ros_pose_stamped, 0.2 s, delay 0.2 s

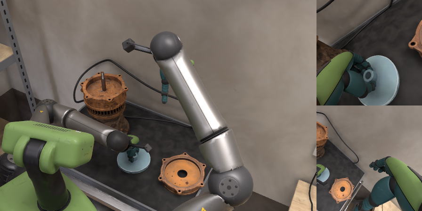R 462 0 495, 0 0 -100, 90 44 0, 96, tips 15 -12 123, 21 106 124, 4 106 125, -13 107 122, -28 104 102. L 465 190 28, -1 0 -100, -86 -51 1, 22, tips 15 -32 123, 21 -70 125, 4 -68 124, -12 -66 122, -28 -68 109. Camera -129 -533 1124, 53 53 -66, 71 -71 1
right_pose: {position: {x: 0.4618, y: -0.0003, z: 0.4952}, orientation: {x: -0.530, y: -0.848, z: 0.000, w: 0.000}}
right_gripper: {position: 0.0960}
right_thumb: {thumb_x: 0.0149, thumb_y: -0.0120, thumb_z: 0.1231}
right_index: {index_x: 0.0211, index_y: 0.1056, index_z: 0.1242}
right_middle: {middle_x: 0.0039, middle_y: 0.1063, middle_z: 0.1253}
right_ring: {ring_x: -0.0126, ring_y: 0.1067, ring_z: 0.1216}
right_little: {little_x: -0.0282, little_y: 0.1043, little_z: 0.1022}
left_pose: {position: {x: 0.4645, y: 0.1899, z: 0.0284}, orientation: {x: 0.870, y: -0.494, z: -0.002, w: 0.002}}
left_gripper: {position: 0.0219}
left_thumb: {thumb_x: 0.0148, thumb_y: -0.0321, thumb_z: 0.1229}
left_index: {index_x: 0.0207, index_y: -0.0697, index_z: 0.1252}
left_middle: {middle_x: 0.0040, middle_y: -0.0684, middle_z: 0.1243}
left_ring: {ring_x: -0.0123, ring_y: -0.0658, ring_z: 0.1216}
left_little: {little_x: -0.0279, little_y: -0.0678, little_z: 0.1091}

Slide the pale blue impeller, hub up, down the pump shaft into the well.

right_pose: {position: {x: 0.4618, y: -0.0002, z: 0.4952}, orientation: {x: -0.530, y: -0.848, z: 0.000, w: 0.000}}
left_pose: {position: {x: 0.4651, y: 0.1898, z: 0.0921}, orientation: {x: 0.870, y: -0.493, z: -0.003, w: 0.004}}
left_gripper: {position: 0.0055}
left_thumb: {thumb_x: 0.0178, thumb_y: -0.0521, thumb_z: 0.1160}
left_index: {index_x: 0.0207, index_y: -0.0517, index_z: 0.1212}
left_middle: {middle_x: 0.0040, middle_y: -0.0643, middle_z: 0.1233}
left_ring: {ring_x: -0.0124, ring_y: -0.0647, ring_z: 0.1216}
left_little: {little_x: -0.0279, little_y: -0.0666, little_z: 0.1091}
